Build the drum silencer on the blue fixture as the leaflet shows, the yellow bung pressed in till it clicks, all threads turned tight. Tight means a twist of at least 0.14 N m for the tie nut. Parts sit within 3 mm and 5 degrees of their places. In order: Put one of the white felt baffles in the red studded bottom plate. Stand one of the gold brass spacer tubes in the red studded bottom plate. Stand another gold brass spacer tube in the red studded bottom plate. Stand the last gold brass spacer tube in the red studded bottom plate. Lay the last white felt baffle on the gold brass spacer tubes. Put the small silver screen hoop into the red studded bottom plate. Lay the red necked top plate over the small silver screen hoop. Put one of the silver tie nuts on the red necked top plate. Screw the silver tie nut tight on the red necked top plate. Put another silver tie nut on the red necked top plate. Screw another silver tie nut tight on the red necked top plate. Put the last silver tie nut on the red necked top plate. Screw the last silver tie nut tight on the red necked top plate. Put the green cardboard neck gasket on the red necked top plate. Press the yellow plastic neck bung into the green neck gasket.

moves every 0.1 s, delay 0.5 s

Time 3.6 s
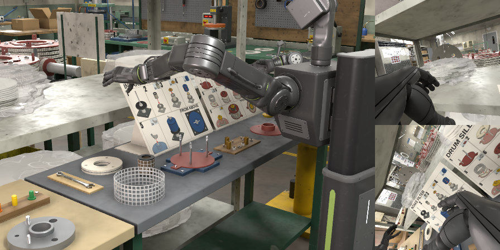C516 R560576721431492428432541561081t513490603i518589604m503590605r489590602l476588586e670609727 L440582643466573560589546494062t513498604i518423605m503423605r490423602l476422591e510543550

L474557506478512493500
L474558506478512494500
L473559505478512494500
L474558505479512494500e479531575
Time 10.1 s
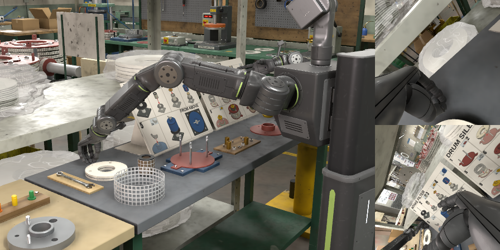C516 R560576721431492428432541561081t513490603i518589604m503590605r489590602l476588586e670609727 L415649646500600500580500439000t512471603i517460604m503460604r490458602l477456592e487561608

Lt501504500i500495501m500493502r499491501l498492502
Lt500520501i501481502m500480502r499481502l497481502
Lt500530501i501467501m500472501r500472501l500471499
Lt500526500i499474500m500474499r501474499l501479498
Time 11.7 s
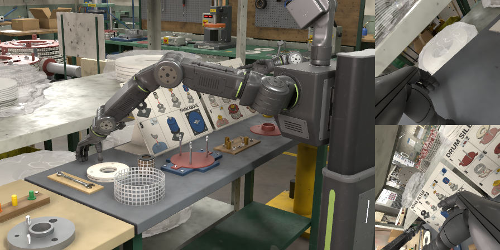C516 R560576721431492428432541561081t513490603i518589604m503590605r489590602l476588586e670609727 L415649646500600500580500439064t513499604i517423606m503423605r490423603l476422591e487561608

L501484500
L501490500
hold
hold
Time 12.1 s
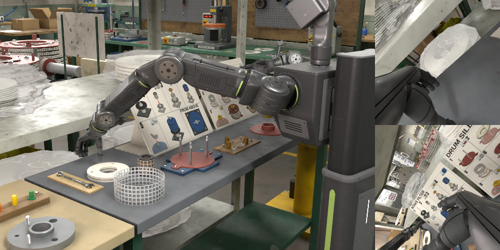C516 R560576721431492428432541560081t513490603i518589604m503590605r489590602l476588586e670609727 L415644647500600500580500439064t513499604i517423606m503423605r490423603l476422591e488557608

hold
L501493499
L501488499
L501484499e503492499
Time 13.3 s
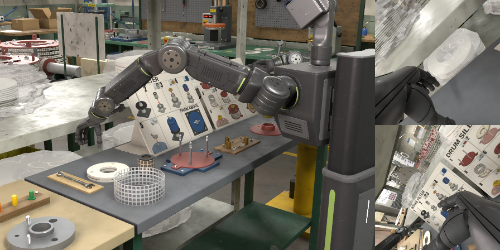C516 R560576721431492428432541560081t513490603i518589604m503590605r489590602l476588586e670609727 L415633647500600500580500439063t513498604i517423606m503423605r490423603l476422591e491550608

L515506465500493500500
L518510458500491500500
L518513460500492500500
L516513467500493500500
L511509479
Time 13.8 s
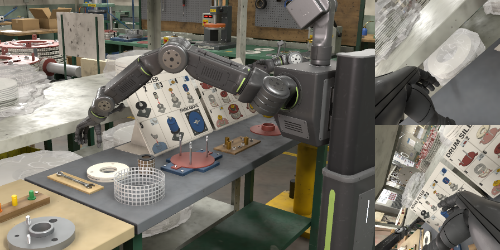C516 R560576721431492428432541560081t513490603i518589604m503590605r489590602l476588586e670609727 L415633646500600500580500440063t513498604i517423606m503423605r490423603l476422591e491549608

L507505489499497499500
hold
hold
L501499499500500500500
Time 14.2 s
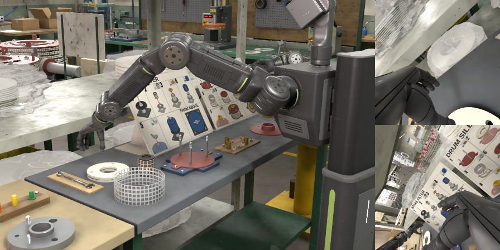C516 R560576721431492428432541560081t513490603i518589604m503590605r489590602l476588586e670609727 L419635635500600501584501446063t513498604i517423606m503423605r490423603l476422591e492545600

L501499499
hold
hold
L501510499
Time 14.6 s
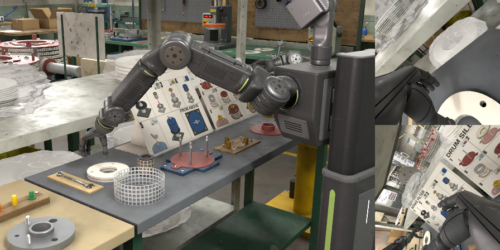C516 R560576721431492428432541560081t513490603i518589604m503590605r489590602l476588586e670609727 L422638630500600500586500450063t513498604i517423606m503423605r490423603l476422591e492544596

L501520499
L501526499
L501525500
L501521500
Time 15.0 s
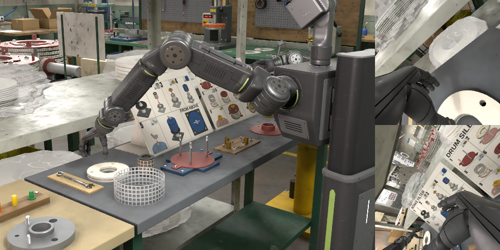C516 R560576721431492428432541561081t513490603i518589604m503590605r489590602l476588586e670609727 L422638630500600500586500450063t513498604i517423606m503423605r490423603l476422591e492544596

L501517499
L501511499
hold
hold
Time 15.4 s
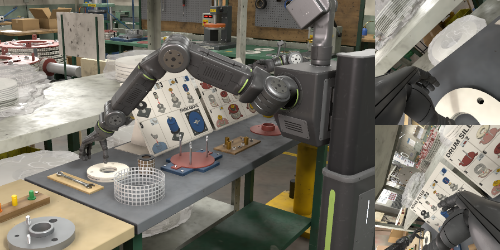C516 R560576721431492428432541561081t513490603i518589604m503590605r489590602l476588586e670609727 L422643630500600500586500450063t513498604i517423606m503423605r490423603l476422591e491547596

hold
hold
Lt500497500i500501500m500503500r500501500l500506501
Lt500495500i500503500m500505500r500504500l500508501
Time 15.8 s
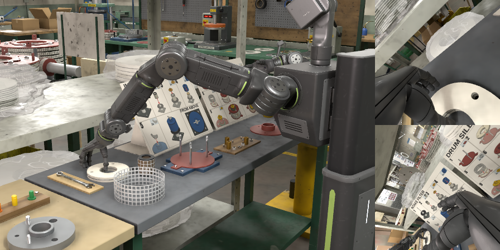C516 R560576721431492428432541561081t513490603i518589604m503590605r489590602l476588586e670609727 L422649630500600500586500450063t513498604i517423606m503423605r490423603l476422591e489552595

Lt500495500m500505500l500507501
Lt500495500i500503500m500505500r500504500l500505500
Lt500495500i500503500m500505500r500504500l500505500
Lt500495500i500503500m500505500r500504500l500504500
Lt500495500i500503500m500505500r500505500l500505500
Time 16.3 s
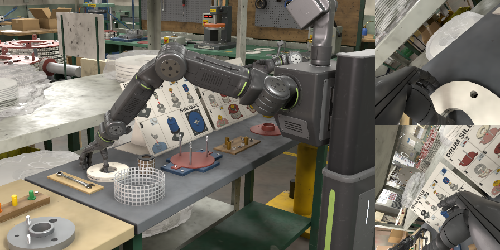C516 R560576721431492428432541561081t513490603i518589604m503590605r489590602l476588586e670609727 L422649630500600500586500450062t513498604i517423606m503424605r490423603l477424591e489553595

Lt500496500i500503500m500505500r500505500l500505500
L501499500t500496500i500504500m500505500r500505500l500505500
Lt500496500i500504500m501500500r500505500l500505500
Lt500501500i500504500m500499500r500506500l500505500
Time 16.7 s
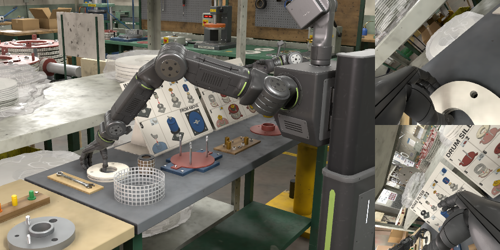C516 R560576721431492428432541561081t513490603i518589604m503590605r489590602l476588586e670609727 L422649630500600500586500450050t513491604i517427606m503430605r490428603l477433592e489553595

Li500505500r500506500l500505500
Li500505500r500506499l500506500
Li500506500r500500499l500506500
Lt500493499i500503499m500502499r500501499l500494500
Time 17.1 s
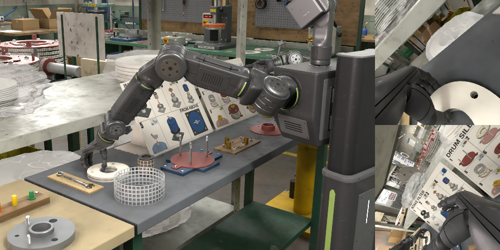C516 R560576721431492428432541560081t513490603i518589604m503590605r489590602l476588586e670609727 L422649630500600500586500450041t513487604i517431606m503435606r490434603l477439592e489553595

Lt501480497i500508498m500505499r500502500
Lt502470492i500513496m500508498r500503499
Lt501477495i500512498m500505499
Lt501480496r500504499
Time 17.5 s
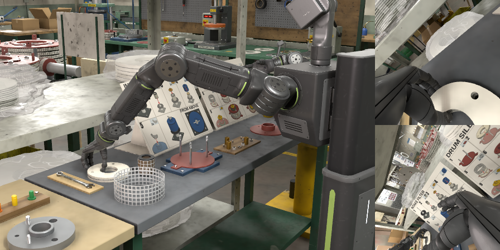C516 R560576721431492428432541561081t513490603i518589604m503590605r489590602l476588586e670609727 L422649630500600500586500450041t513488605i517436606m503434606r490440603l476446592e489553595

Lr500503499
Lt501480495
hold
hold
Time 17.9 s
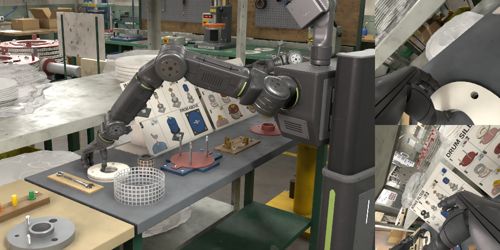C516 R560576721431492428432541561081t513490603i518589604m503590605r489590602l476588586e670609727 L422649630500600500586500450036t513485604i518437605m503436605r490440602l476440592e489553595

L501491500
L501482500
L503469501
L506459503500502500500
L512448509500505500500t500479495i499513497
L519443516500508500500t501476494i499515497m501506499
L531447525499512500500t501473492i500516496m501507498r501504500
L542456533499517500500t501471491i500517496
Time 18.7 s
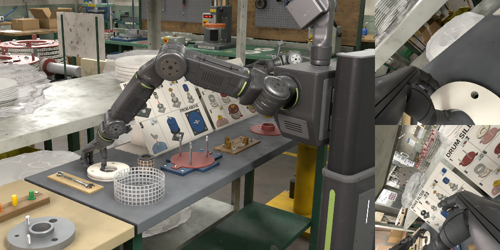C516 R559576721431492428432541561081t513490603i518589604m503590605r489590602l476588586e670609727 L422648630500600500586500450036t513485604i518437606m503436605r489440602l476440592e489551595

L553468538499521499500
L559477540500523499500r500505499
L563482539500525499500
L565484537500526499500
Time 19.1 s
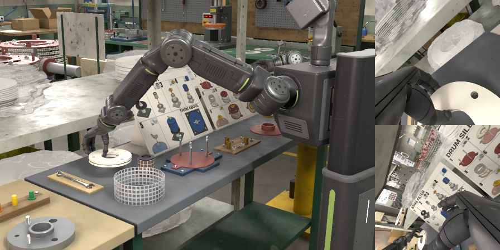C516 R560576721431492428432541560081t513490603i518589604m503590605r489590602l476588586e670609727 L424635632500600501584501446036t513485604i517437606m503436605r489440602l476440592e494541596

L567485534500526500500
L568485530500526499500
L569485526500526499500e513487489
L569486523500527499500
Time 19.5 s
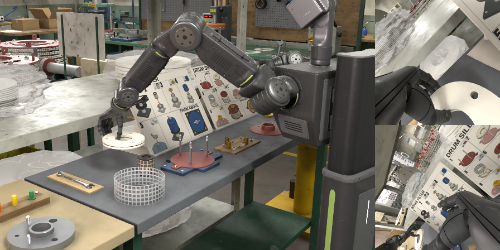C516 R560576721431492428432541560081t513490603i518589604m503590605r489590602l476588586e670609727 L435624641499600500575500434036t513485604i517437606m504437605r490440602l476440592e501530596

L568488519500527499500
L568492515500527499500
L567498511500526499500
L566504508500526499500
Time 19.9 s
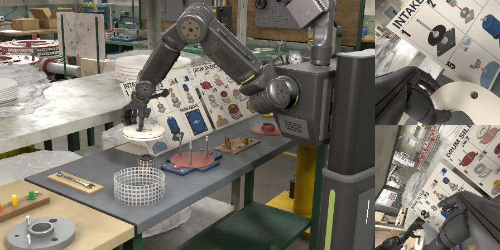C516 R560576721431492428432541560081t513490603i518589604m503590605r489590602l476588586e670609727 L457619654499600500553500415036t513485604i517437605m504437605r490440602l476440592e506524594

L563511504500525499500
L559516501500524499500
L550518499500521500500
L539516498500516500500
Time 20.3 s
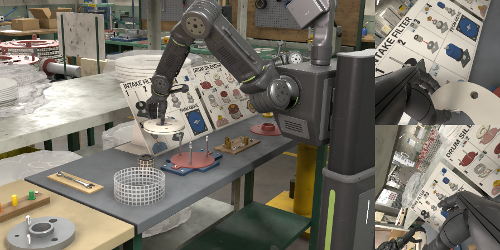C516 R560576721431492428432541560081t513490603i518589604m503590605r489590602l476588586e670609727 L477615660499600500528500404036t513485604i517437605m504437605r490440602l476440592e510521591

L525511498501511499500
L514506498
hold
hold
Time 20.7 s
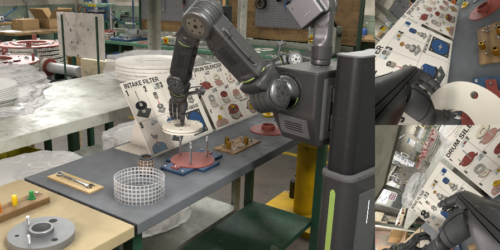C516 R560576721431492428432541560081t513490603i518589604m503590605r489590602l476588586e670609727 L496618662500600500502500400036t513485604i517437605m504437605r490440602l476440592e510521589

hold
hold
L499502500498499501500
L497505501t501472491m500507498r501506498
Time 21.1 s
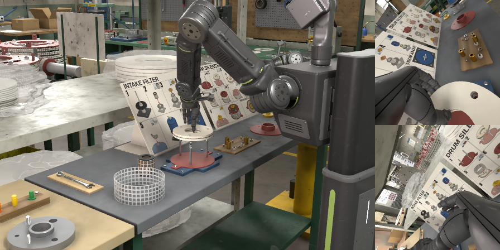C516 R560576721431492428432541560081t513490603i518589604m503590605r489590602l476588586e670609727 L506622662500600500488500401036t513485604i517437605m504437605r490440602l476440592e507524589

L497507501498498502500
L498507501
L499507500499499501500
L500507499
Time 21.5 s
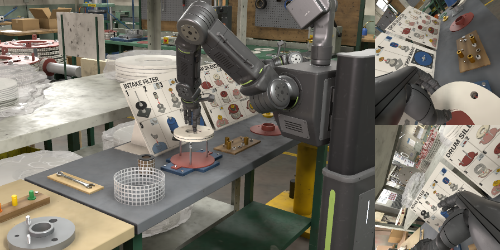C516 R560576721431492428432541560081t513490603i518589604m503590605r489590602l476588586e670609727 L507622662500600500487500401036t513485604i517437605m504437605r490440602l476440592e507524589

L501505499
hold
hold
hold
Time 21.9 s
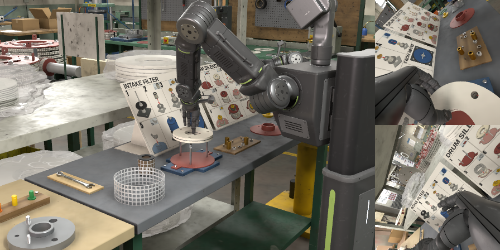C516 R560576721431492428432541560081t513490603i518589604m503590605r489590602l476588586e670609727 L506624663499600499488499401036t513485604i517437605m503437605r490440602l476440592e506524591

L500500498
L500496498
L500493498
L500491499
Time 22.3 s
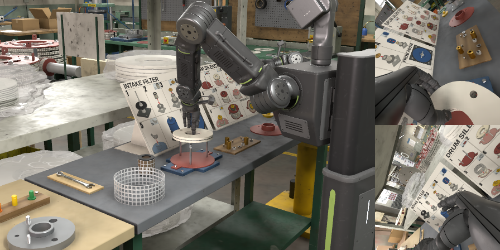C516 R560576721431492428432541561081t513490603i518589604m503590605r489590602l476588586e670609727 L506625663499600498488498401036t513485604i517437605m503437605r490440602l476440592e506525593

L501491499
hold
hold
hold
hold
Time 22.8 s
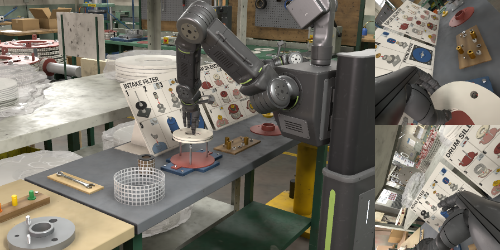C516 R560576721431492428432541560081t513490603i518589604m503590605r489590602l476588586e670609727 L506625662499600498488498401036t513485604i517437605m503437605r490440602l476440592e506524592

L500501499501501499500
L500504499501501498500
L500506499501501498500
L500507499
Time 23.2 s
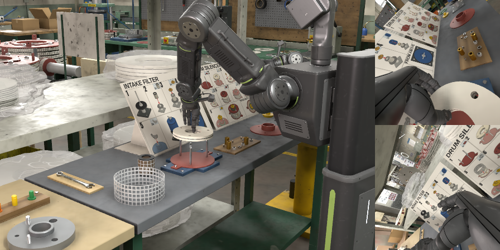C516 R560576721431492428432541560081t513490603i518589604m503590605r489590602l476588586e670609727 L506623662499600498488498401036t513485604i517437605m503437605r490440602l476440592e508523592

L500507499
L500506499
hold
hold
hold
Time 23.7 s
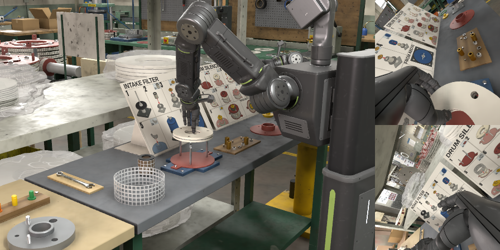C516 R560576721431492428432541560081t513490603i518589604m503590605r489590602l476588586e670609727 L506624662500600499488499401036t513485604i517437605m503437605r490440602l476440592e506525591

L500500499
L500496499
L500493499
L500491499
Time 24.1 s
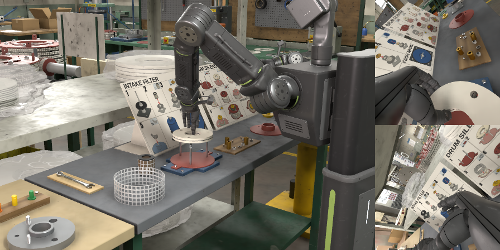C516 R560576721431492428432541561081t513490603i518589604m503590605r489590602l476588586e670609727 L506625662501600499487499401036t513485604i517437605m503437605r490440602l476440592e505526591

L501491499
hold
hold
hold
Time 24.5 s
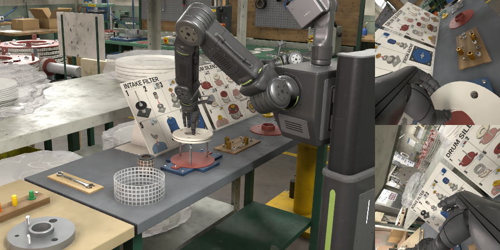C516 R560576721431492428432541560081t513490603i518589604m503590605r489590602l476588586e670609727 L505625662501600499487499401036t513485604i517437605m503437605r490440602l476440592e505526591

hold
L500502499
L500504499500499500500
L500506499
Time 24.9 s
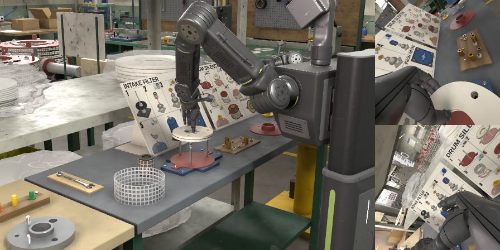C516 R560576721431492428432541560081t513490603i518589604m503590605r489590602l476588586e670609727 L506623662501600499487499401036t513485604i517437605m503437605r490440602l476440592e506524590

L500507499
L500507499500499500500
L500506499t500472492i500516496r500505499
L500504499
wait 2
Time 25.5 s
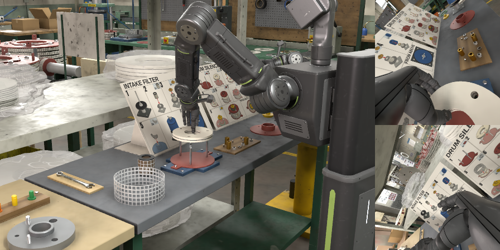C516 R560576721431492428432541560081t513490603i518589604m503590605r489590602l476588586e670609727 L505624662501600499488499401036t513485604i517437605m503437605r490440602l476440592e506525590

hold
L500500499
L500496499
L500493499
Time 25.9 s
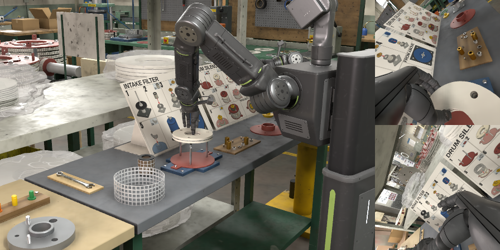C516 R560576721431492428432541561081t513490603i518589604m503590605r489590602l476588586e670609727 L505625662501600499489499401036t513485604i518437605m503437605r490440602l476440592e505526591

L500491499
hold
L501494499
hold
